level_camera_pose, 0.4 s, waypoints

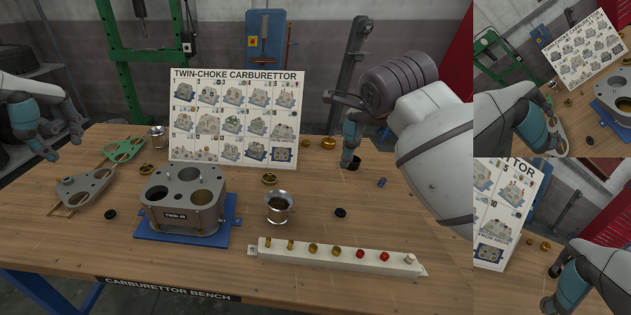R 292 339 487, 0 100 1, 42 -1 91, 41, tips 22 14 153, 22 96 154, 9 54 93. L -361 240 382, -1 100 1, -17 1 -98, 23, tips 21 -28 153, 23 -88 154, 9 -54 93. Camera 1284, -1 59 81, 100 1 0
R573585372500600501542499591041t500500500i500500500m500500500 L410560345499600501483501402023t500500500i500500500m500500500

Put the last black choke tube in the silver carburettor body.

R589594387501600503555497583037t500506500i499500500m499500500 L408560346500600501481501402023
